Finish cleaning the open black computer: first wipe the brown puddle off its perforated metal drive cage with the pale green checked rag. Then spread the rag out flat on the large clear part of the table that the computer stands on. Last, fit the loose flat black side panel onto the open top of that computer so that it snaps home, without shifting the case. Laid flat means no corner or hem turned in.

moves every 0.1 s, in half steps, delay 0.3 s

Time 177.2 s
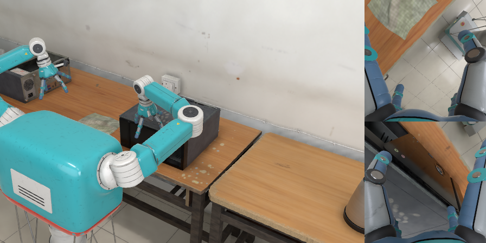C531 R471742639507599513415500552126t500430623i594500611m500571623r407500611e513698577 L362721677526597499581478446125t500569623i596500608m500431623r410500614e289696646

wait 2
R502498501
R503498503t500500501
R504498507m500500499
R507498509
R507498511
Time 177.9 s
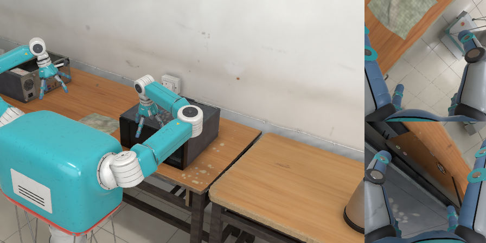C531 R471742640507599513415499552126t500429623i594500611m500571624r407500611e512698577 L362721677526597499581478446125t500569623i596500608m500431623r410500614e289697646

R508498512
R507498511
R507498509
R506498507t500500499
R506498507
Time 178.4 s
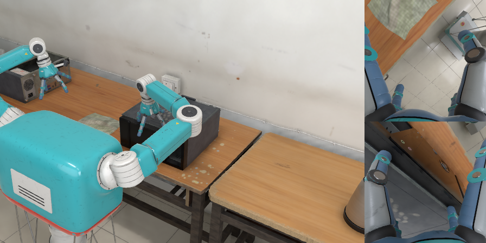C531 R473742643507599513415500552126t500429624i594500611m500571623r407500611e511698578 L362721677526597499581478446125t500569623i596500608m500431623r410500614e289697646

hold
Rm500500501
hold
Rt500501500
R498496499
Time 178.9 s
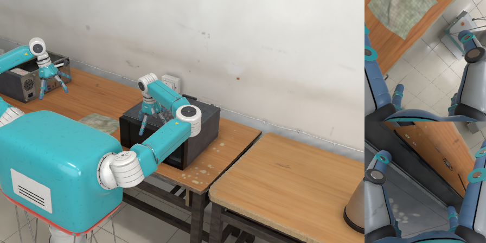C531 R474742644507599513415500552126t500429623i594500611m500571623r406500611e511698578 L362721677526597499581478446125t500569623i596500608m500431623r410500614e289697646

R497486497
R496476495500504500500e498484499
R499468498501520502500t500499501e497478497
R501466502501536504500
R505472509504556507500
R511480516507574509500
